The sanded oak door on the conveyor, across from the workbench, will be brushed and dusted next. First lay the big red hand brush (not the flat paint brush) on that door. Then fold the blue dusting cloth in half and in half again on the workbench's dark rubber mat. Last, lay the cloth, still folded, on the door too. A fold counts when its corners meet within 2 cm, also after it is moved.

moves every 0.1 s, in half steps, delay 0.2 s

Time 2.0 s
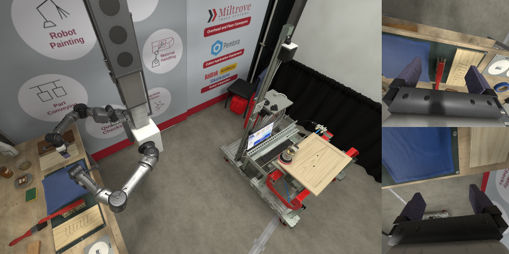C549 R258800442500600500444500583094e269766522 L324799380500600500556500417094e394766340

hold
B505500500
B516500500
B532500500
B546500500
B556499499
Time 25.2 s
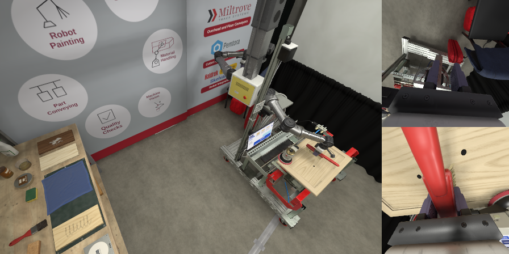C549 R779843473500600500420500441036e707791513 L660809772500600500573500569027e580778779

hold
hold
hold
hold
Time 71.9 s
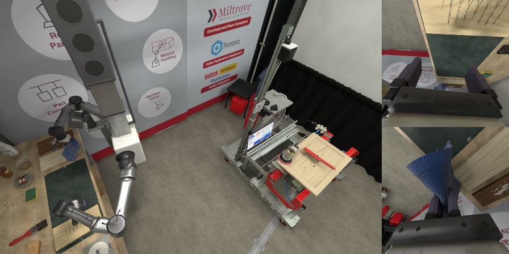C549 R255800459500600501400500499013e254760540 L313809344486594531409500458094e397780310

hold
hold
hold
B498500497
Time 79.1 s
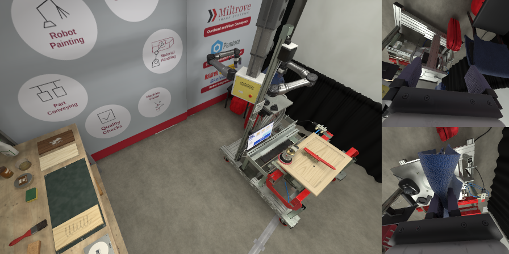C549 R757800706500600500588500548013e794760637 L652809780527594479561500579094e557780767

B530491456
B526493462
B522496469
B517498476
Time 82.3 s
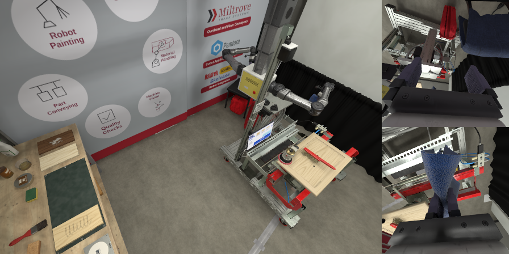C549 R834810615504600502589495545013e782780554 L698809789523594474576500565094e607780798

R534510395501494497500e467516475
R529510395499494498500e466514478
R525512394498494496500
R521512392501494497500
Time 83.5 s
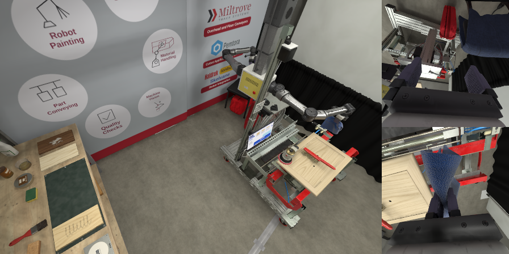C549 R849817549507600505583492555013e765786542 L698809789523594474576500565094e607780798

R510506421
R507504448
R505502476
R503500492499498498500
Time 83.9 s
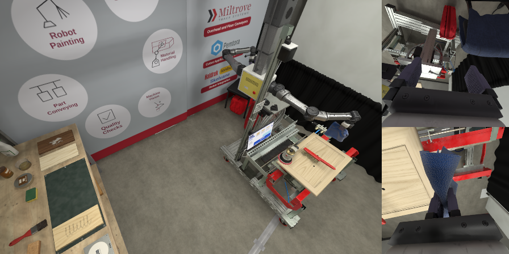C549 R851819527508600506581490557013e768785543 L698809789523594474576500565094e607780798

hold
R501500502
R501500502500498500500
hold
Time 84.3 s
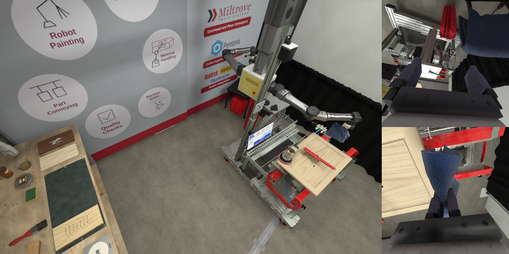C549 R851819525508599506581490558013e769784544 L698809789523594474576500565094e607780798

hold
hold
hold
hold
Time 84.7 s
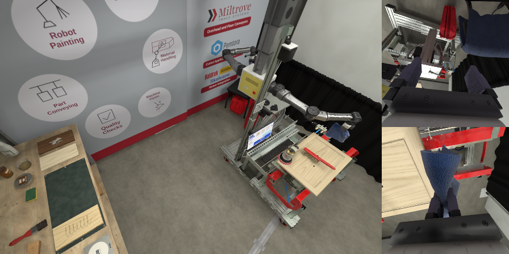C549 R851819525508600506581490558013e770784544 L698809789523594474576500565094e607780798

hold
hold
hold
R482512489506498493500
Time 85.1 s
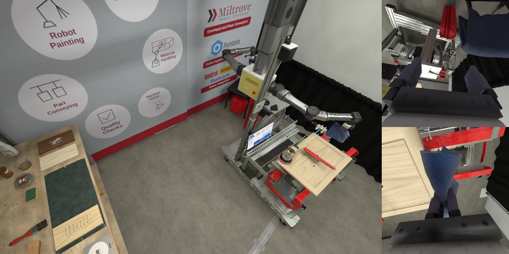C549 R851819525508600506581490558013e770784544 L698809789523594474576500565094e607780798

R462524473509496487500e446528467
R443534457513498481500e425542459
R438538455516498477500
R435540453512498483500
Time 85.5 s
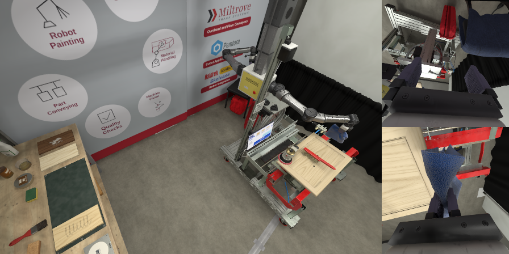C549 R846823522514599510579483559013e764787541 L698808789523594474576500565094e607780799

R433540453507498490500
R435540453
R437540452
R440544455502500499500
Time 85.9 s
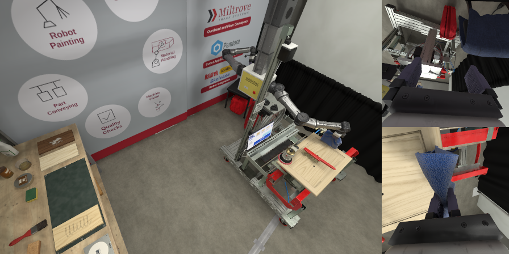C549 R833831512523596517576471558013e748795534 L698809789523594474576500565094e607780798

R441548456
R443552457
R448554462501500497500
R457552467502500495500
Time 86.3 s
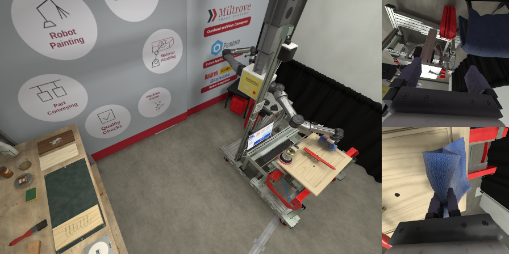C549 R820841502523596518576471558013e738799532 L698809789523594474576500565094e607780798

R466548474505500491500
R473544479508500490500
R478538486510500489500
R488522492
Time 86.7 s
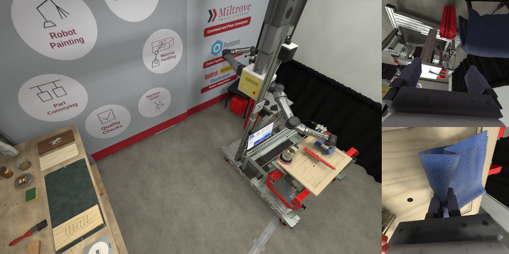C549 R811852495527594520575466557013e732804532 L698809789523594474576500565094e607780798

hold
hold
hold
hold
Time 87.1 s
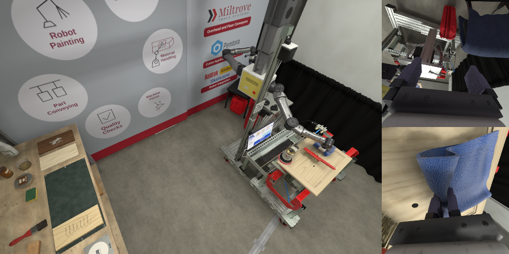C549 R809856494531592523573461556013e730808533 L697809789522594474576500565094e607780798

hold
R499498498501502497500
hold
hold
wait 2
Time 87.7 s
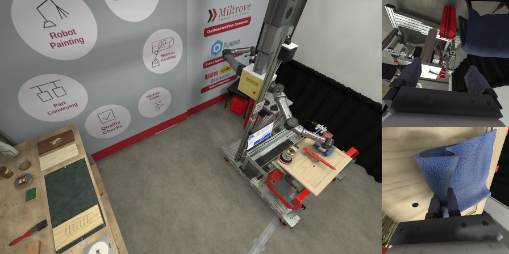C549 R809855494532592523574461555013e729808533 L698809789523594474576500565094e607780798

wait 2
R499498498500500500540
R497496499500500500540
R497492497500500500540
R494490496500500500540
R493490494500500500540
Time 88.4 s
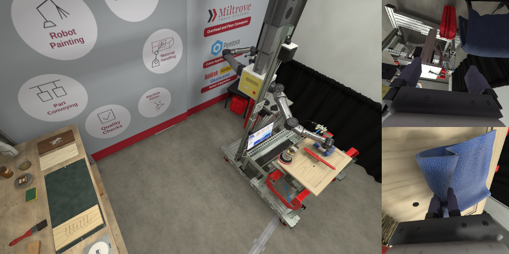C549 R809855494531592523574461555013e729808533 L698809789523594474576500565094e607780798

R490488492500500500540
R480480485502500499533
R473474479500500500500
R477472484496500506500
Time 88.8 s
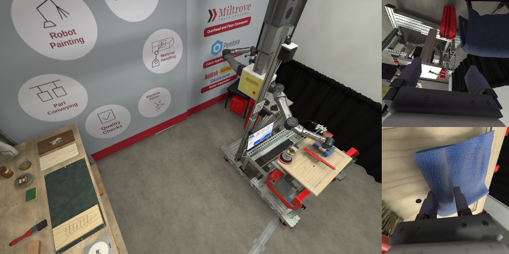C549 R807853492531592523574462555042e728807532 L698809789523594474576500565094e607780798

R488474492491500513500
R496470495485500520500
R496464495479500527500
R497462497478500530500
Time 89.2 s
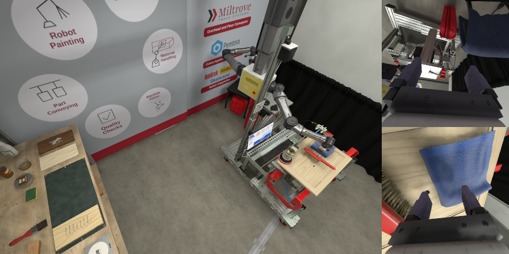C549 R802847489527594520575466556066e726803531 L697809789523594474576500565094e607780798

R498462501480500529506
R511462515484500523500
R527462532488502517515e529478500
R550466552493500510500e535484504
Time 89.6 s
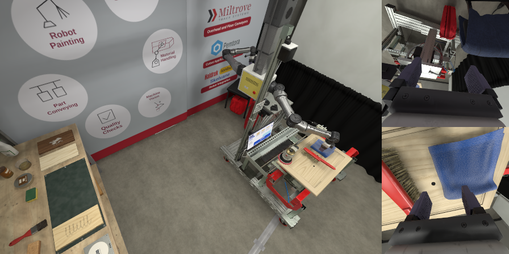C549 R802841488510599507580488559066e729793529 L698809789523594474576500565094e607780798

R566472569499500503524e538488507
R571476573e545492508
R567478571500500500513e544494511
R554482557
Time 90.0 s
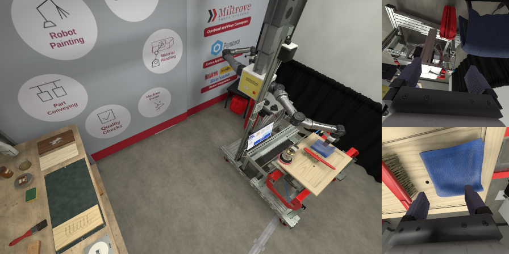C549 R811832499500600500580500560081e736789530 L698809789522594474576500565094e607780798

R538488540
R518494520
R505498506
hold
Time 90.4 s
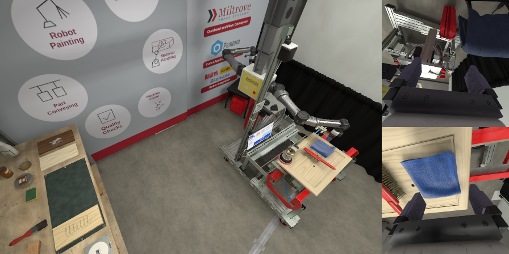C549 R823829511500600500580500559094e744787532 L698808789523594474576500565094e607780798

hold
R509508520502496504500
R520516544502490510500
R531526569502484514500
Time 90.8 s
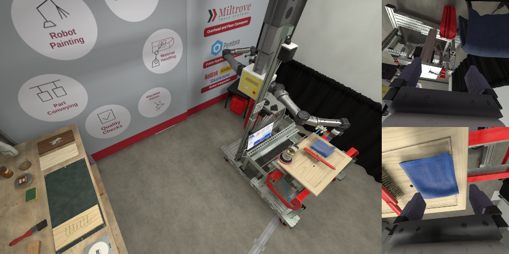C549 R823828512500600500580500560094e744787532 L698809789523594474576500565094e607780798

R538530584504480518500
R541534591505478520500
R542532593505478520500
R542532593504478518500
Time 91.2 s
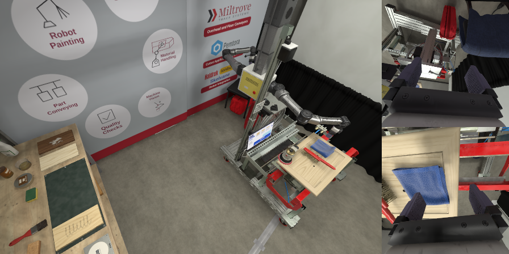C549 R829833525490600501573507568094e753786535 L698809789522594474576500565094e607780798

R543532590504478518500
R543534590502478519500
R539530586504478518500
R530524567504484514500
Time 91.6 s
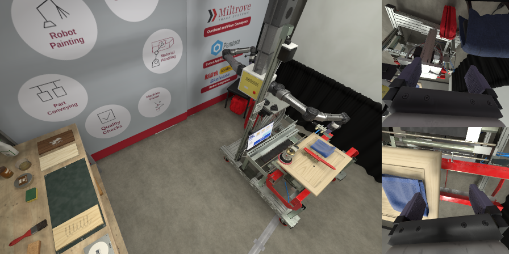C549 R838840544476597501560514579094e768784543 L698809789522594474576500565094e607780798

R521516546502490510500
R510508522
hold
R500500500
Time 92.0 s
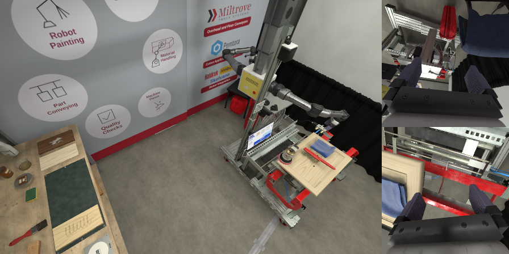C549 R844846559465594499548519586094e781783553 L698809789522594474576500565094e607780798

hold
R500500500500498500500
hold
R500500500500500500500
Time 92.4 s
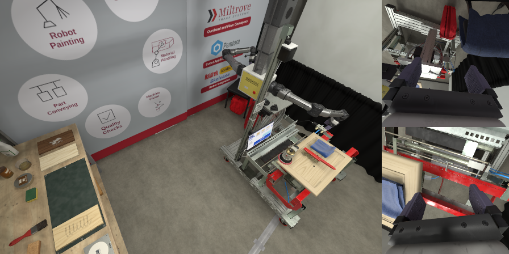C549 R845846560465594499548519586094e782783554 L698809789523594474576500565094e607780798

hold
hold
hold
hold
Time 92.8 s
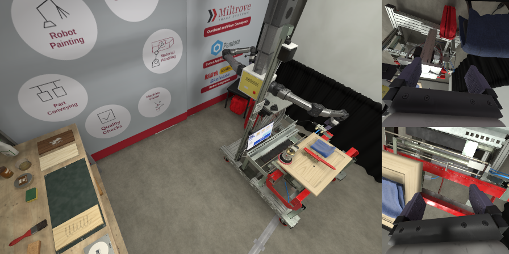C549 R845846560465594499547519586094e782783554 L698809789523594474576500565094e607780798

hold
hold
hold
hold
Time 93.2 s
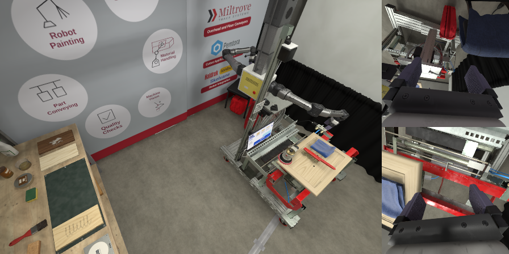C549 R845846560465594499547519586094e782783554 L698809789523594474576500565094e607780798

done
